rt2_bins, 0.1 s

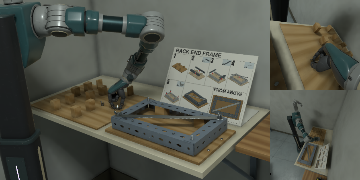R 335 -283 12, -1 0 -100, -7 100 0, 5, tips 15 32 124, 16 60 125, 7 44 70, -10 41 62, -21 40 56. Base. Camera -1122 -646 633, 92 17 -34, 15 -99 -7

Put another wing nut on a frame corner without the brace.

0 128 128 128 128 128 128 255 128 128 128 128 128 128 128 128 127 128 128 127 128 128 127 128 128 128
